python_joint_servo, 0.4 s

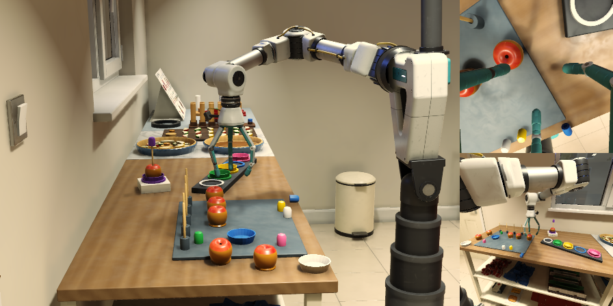R joints 112 56 -120 100 -82 75 10, 508 -260 905, 0 -1 -100, -86 -52 0, 88, tips 0 -50 199, 44 25 200, -43 25 199. Torso joints 334. Base. Camera 571 1597 1379, -3 -98 -22, -100 3 -1
arm.servo_j([1.959, 0.970, -2.091, 1.754, -1.434, 1.313, 0.174])
arm.gripper.move(0.088)
arm.move_thumb(0.000, -0.050, 0.199)
arm.move_index(0.044, 0.025, 0.200)
arm.move_middle(-0.043, 0.025, 0.199)
torso.move(0.334)
base.move(0.000, 0.000, 0.000)

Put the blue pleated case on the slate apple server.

arm.servo_j([1.907, 0.715, -2.030, 1.758, -1.406, 1.276, 0.424])
arm.move_index(0.044, 0.026, 0.200)
